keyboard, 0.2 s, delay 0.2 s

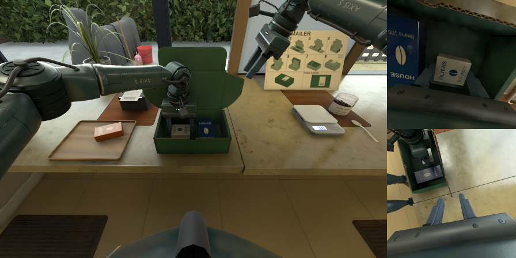R 179 191 492, -38 92 11, 6 -10 99, 35. L -48 387 430, -1 100 -1, -100 -1 0, 69. Base. Head 0 42. Camera 1337, 0 67 74, 100 0 0

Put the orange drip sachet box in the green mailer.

L> z13
